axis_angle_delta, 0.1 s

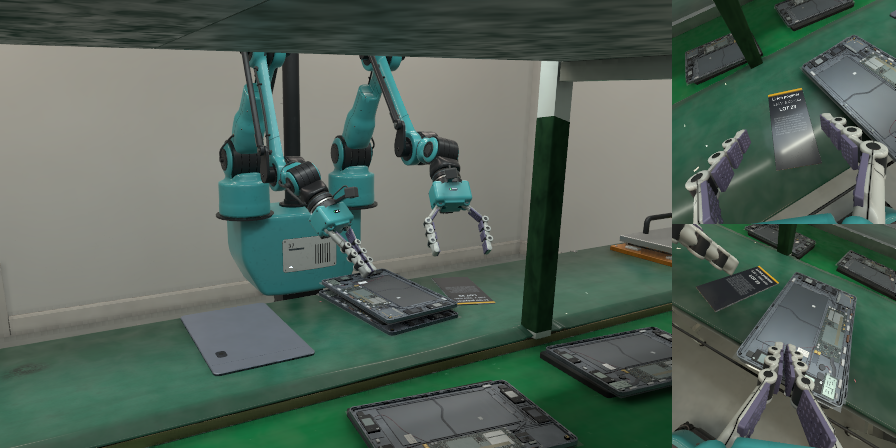R 625 -100 42, 70 25 -67, 33 -94 -1, 3. L 710 85 79, 63 -22 -74, -33 -94 0, 100. Camera 1630 -668 403, -87 43 -22, 44 90 0

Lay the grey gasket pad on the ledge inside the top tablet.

right position: 0.0 0.0 -0.1; rotation: -0.43 -0.42 0.80 0.3; gripper: 0.0
